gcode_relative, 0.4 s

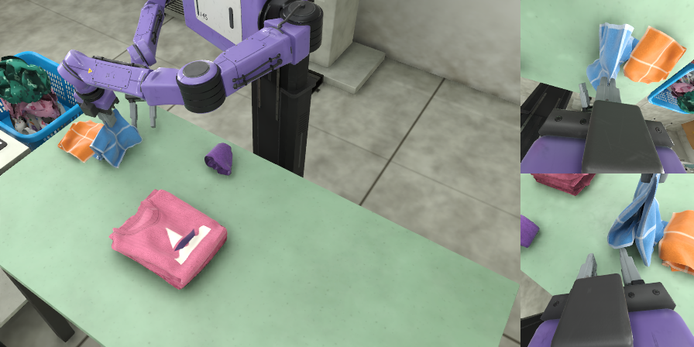R 366 -90 843, 51 63 -59, 78 -63 0, 44. L 463 -82 924, -19 -10 -98, 45 -89 0, 3. Base. Camera 802 919 1835, -43 -48 -76, -74 67 0

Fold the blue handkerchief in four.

T1 G91 G1 X-3.5 Y-16.3 Z0.6 A0.0 B0.0 C0.1 S76.2
T2 G91 G1 X0.0 Y0.0 Z0.0 A0.0 B0.0 C0.0 S0.0
